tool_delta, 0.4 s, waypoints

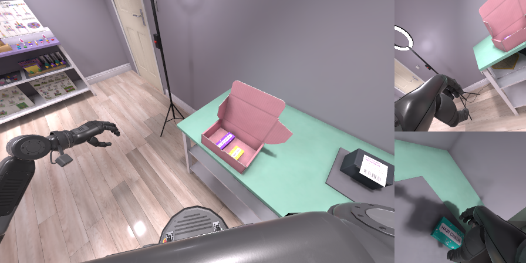R 798 531 24, -12 98 -16, 81 0 -59, 77, tips 15 1 125, 21 94 126, 4 93 126, -13 94 122, -28 95 107. L -358 459 322, 18 94 29, -50 34 -79, 34, tips 15 -22 124, 21 -71 125, 4 -72 125, -12 -72 121, -28 -74 110. Base. Head -10 50. Camera 1390, 0 79 62, 100 0 0

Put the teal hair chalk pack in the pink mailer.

R505500531500500500490t500506500i500496500m500496500r500495500l500496502 L500500500500500500500t500500500i500500500m500501500r500500500l500500500 B500500500
